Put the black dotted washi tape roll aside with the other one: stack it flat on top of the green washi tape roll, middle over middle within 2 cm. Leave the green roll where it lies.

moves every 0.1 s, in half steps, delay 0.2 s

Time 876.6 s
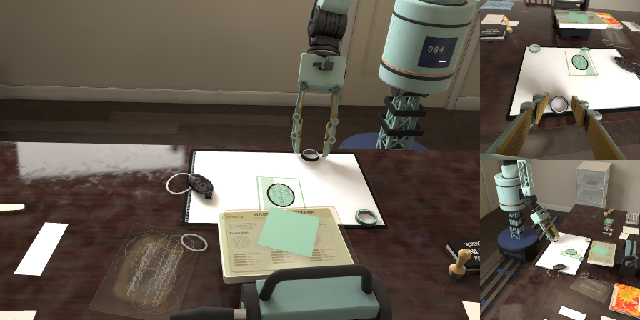C535 R551650487490578438401500517062e586472566

hold
R500500500
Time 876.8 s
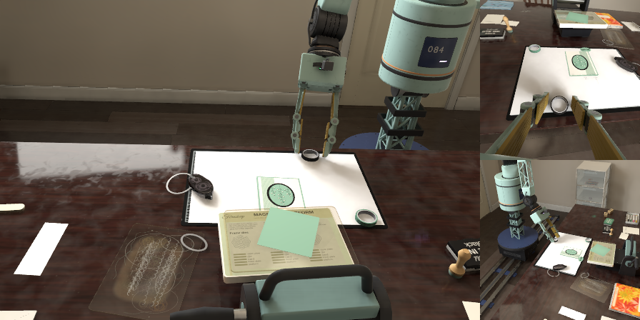C535 R551649487490578438401500517059e586472566

hold
hold
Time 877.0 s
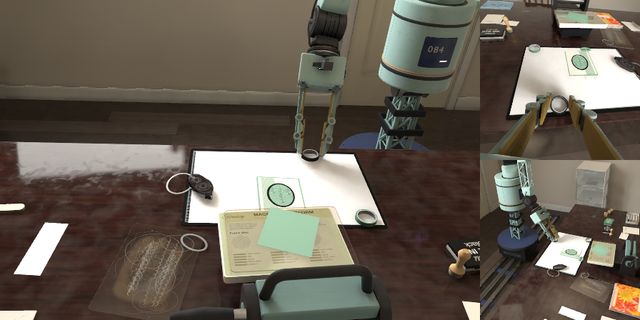C535 R551649488490578438401500517047e586472566

hold
R501484498
